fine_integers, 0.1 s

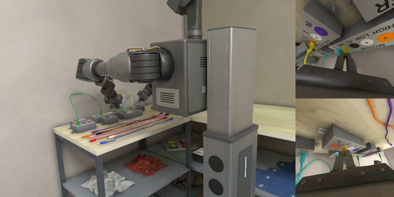R 639 -116 66, 44 56 -70, -79 61 0, 10. L 721 -39 69, 43 -56 -70, 80 60 0, 10. Base. Camera -517 761 380, 74 -64 -18, -66 -75 -5
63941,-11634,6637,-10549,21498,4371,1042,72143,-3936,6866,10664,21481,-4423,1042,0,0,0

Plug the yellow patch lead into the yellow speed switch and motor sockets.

63956,-11639,5451,-10562,21541,4365,44,72156,-3944,5664,10678,21524,-4418,34,4,0,-2
